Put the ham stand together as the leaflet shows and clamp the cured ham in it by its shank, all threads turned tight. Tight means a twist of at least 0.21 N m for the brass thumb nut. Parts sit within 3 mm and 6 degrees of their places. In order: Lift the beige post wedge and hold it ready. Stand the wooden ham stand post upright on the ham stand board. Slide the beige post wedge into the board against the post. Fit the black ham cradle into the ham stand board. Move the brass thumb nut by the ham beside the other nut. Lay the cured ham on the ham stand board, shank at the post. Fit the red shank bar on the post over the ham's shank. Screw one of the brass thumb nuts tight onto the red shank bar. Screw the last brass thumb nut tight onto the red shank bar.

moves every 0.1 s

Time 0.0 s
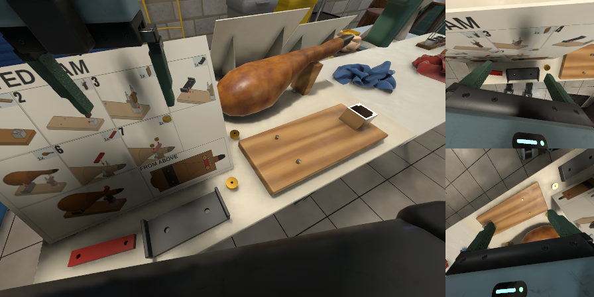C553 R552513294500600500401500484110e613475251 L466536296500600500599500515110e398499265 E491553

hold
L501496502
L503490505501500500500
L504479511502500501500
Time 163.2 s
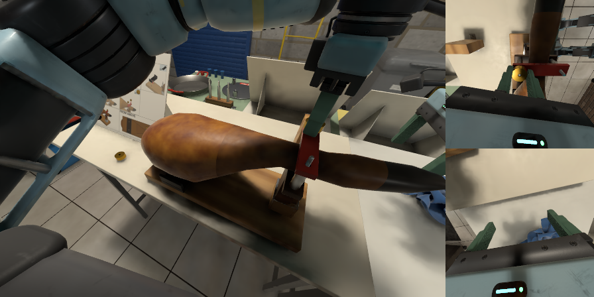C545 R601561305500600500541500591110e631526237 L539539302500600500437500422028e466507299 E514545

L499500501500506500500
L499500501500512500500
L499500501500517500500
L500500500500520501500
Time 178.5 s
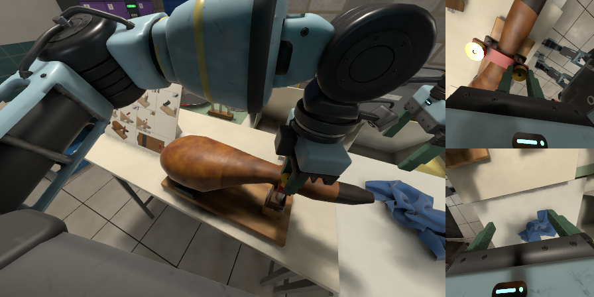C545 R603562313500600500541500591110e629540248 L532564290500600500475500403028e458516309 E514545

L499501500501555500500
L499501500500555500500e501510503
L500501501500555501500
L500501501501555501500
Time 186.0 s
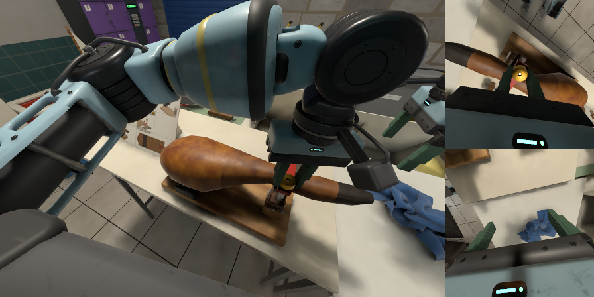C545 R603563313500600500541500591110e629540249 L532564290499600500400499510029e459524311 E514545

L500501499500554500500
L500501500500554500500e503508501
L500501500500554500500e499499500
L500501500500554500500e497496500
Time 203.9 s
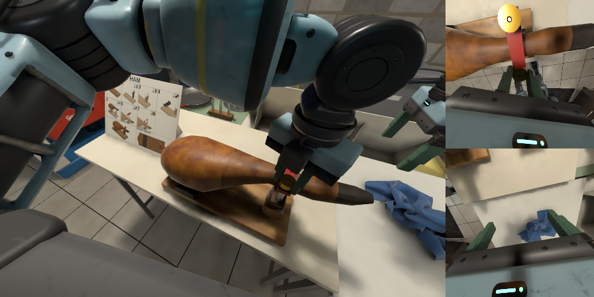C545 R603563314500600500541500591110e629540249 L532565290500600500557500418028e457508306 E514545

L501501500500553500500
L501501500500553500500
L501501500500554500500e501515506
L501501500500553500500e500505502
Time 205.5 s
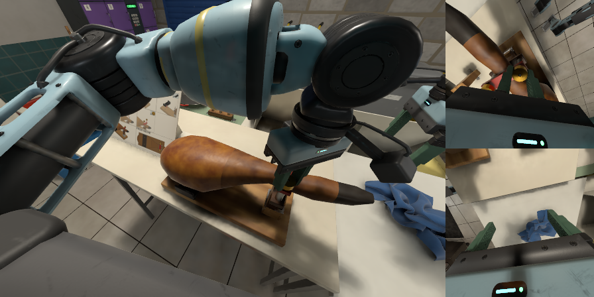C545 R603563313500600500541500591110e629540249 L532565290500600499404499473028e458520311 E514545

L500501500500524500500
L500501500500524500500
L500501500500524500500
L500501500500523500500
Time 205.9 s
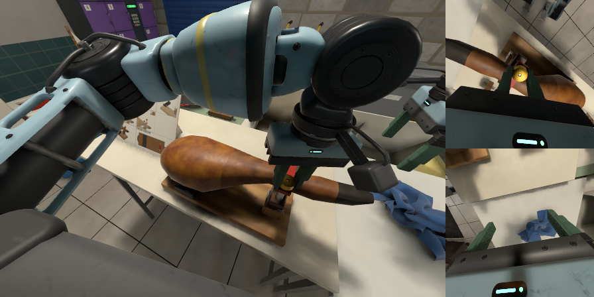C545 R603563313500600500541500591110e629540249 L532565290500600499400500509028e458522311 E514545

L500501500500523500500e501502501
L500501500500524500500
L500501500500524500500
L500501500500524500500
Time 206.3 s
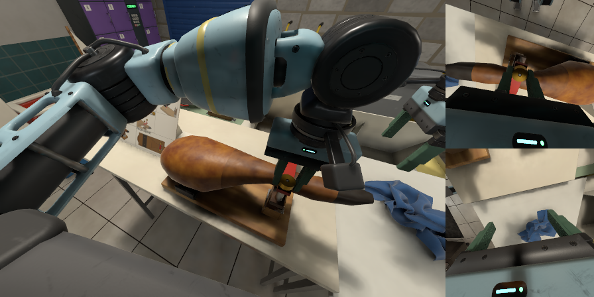C545 R603563314500600500541500591110e629540249 L532565291499600499410500543028e459524311 E514545

L500501500500523500500
L500501499500518500500
L500500500500497500500
hold
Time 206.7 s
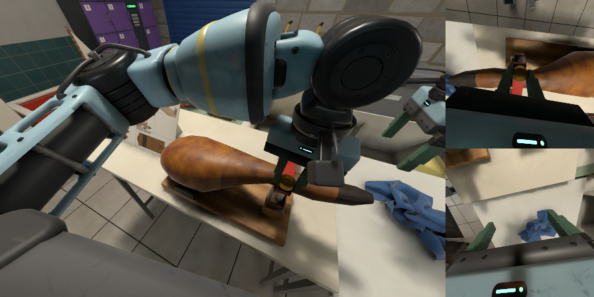C545 R603563314500600500541500591110e629540249 L532565290499600499416500555028e459525312 E514545

hold
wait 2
L499500501500499500523
hold
hold
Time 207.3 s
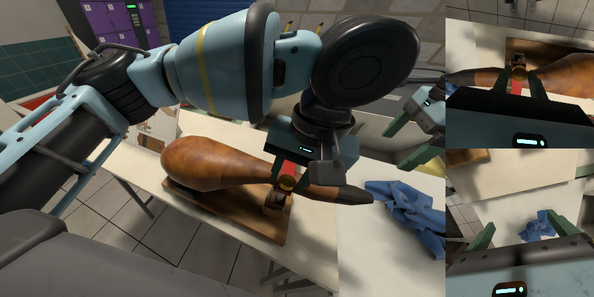C545 R603563314500600500541500591110e629540249 L532565291499600499415500552038e459525312 E514545

hold
L501499499
hold
hold
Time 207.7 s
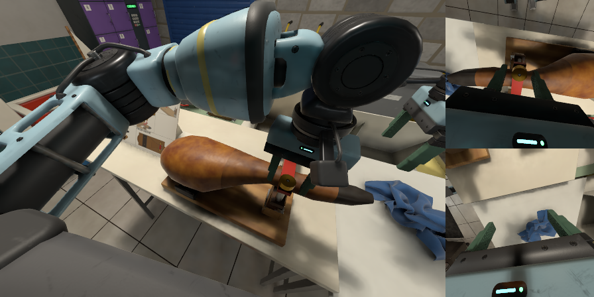C545 R603563314500600500541500591110e629540249 L532565291499600499414500552051e459525312 E514545

hold
L500496500
L499491501e497492499
Re500499500 L493484503e491480497
L484479505e483478498
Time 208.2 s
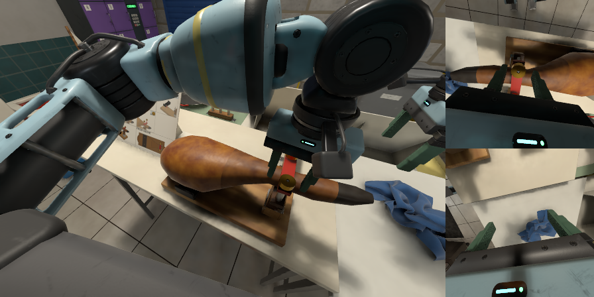C545 R603563314500600500541500591110e629540249 L531561291499600500414500552051e457521311 E514545

L470478507e470485502
L458480508e458490504
L453482507e454483499
L456485504e455483496
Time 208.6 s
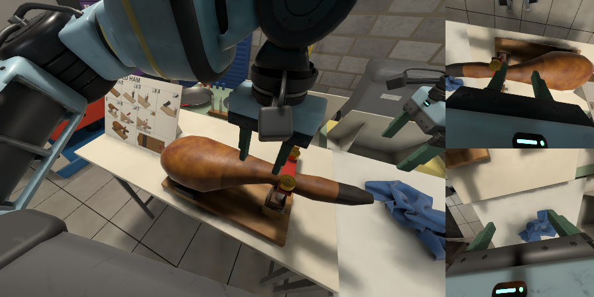C545 R603563313500600500541500591110e629540248 L515553294500600500414500552051e441514311 E514545

L468488502
L481493501
L491497501
hold
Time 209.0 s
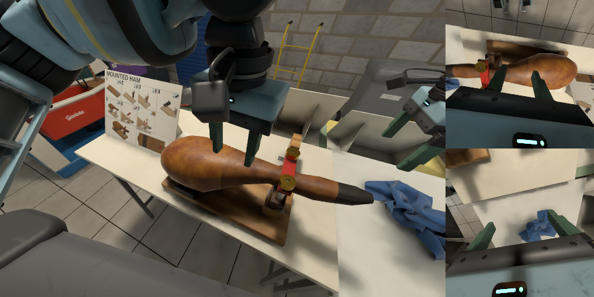C545 R603563314500600500541500591110e629540248 L505549295500600500414500552051e431512310 E514545

L500500500
hold
hold
hold
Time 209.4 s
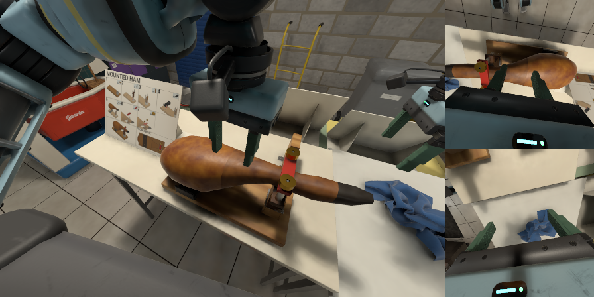C545 R603563314500600500541500591110e629540249 L505549295499600499414500552051e431512310 E514545

hold
hold
hold
hold
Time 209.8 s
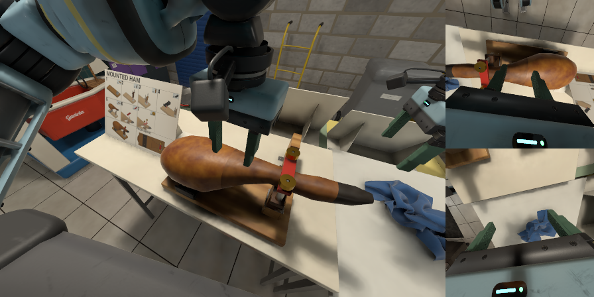C545 R603563314500600500541500591110e629540248 L505549295499600499414500552051e431512310 E514545

done
